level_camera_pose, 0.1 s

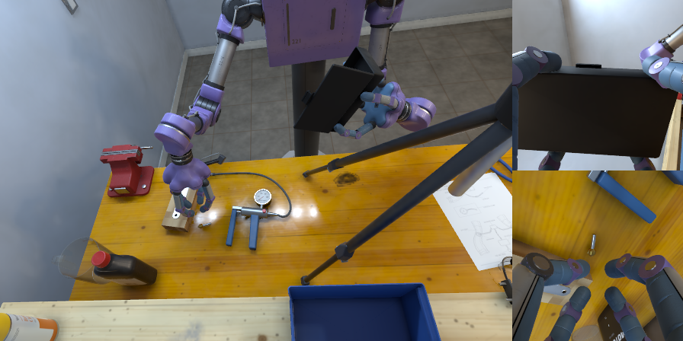R -301 781 387, -6 94 -34, -32 -34 -88, 33, tips 0 -27 179, 26 0 179, 0 26 178, -26 0 179. L 161 543 559, -85 -51 -13, -45 60 66, 142, tips 0 83 180, 78 10 180, -4 -79 180, -81 -8 179. Camera 895, -11 84 54, 99 14 0
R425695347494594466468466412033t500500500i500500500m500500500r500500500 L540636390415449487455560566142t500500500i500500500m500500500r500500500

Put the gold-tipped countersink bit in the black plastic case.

R424696348491594466463466414034t500499500i501500500 L540636390415449487455560566128t500481499i471490497m507531497r534506497
